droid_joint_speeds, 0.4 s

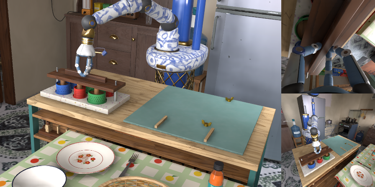R joints 4 61 -30 55 35 61 -33, 697 -183 134, 19 1 -98, 98 -1 19, 11, tips 0 -27 146, 5 5 146, -4 5 146. Torso joints 567. Base. Camera 2033 747 698, -84 -39 -38, -44 90 6

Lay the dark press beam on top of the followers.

[0.00, 0.01, 0.00, -0.01, 0.00, -0.01, 0.00, 0.98, 0.000, -0.068, 0.036, 0.105, 0.061, 0.074, -0.111, 0.065, 0.080, 0.000, 0.000, 0.000, 0.000]
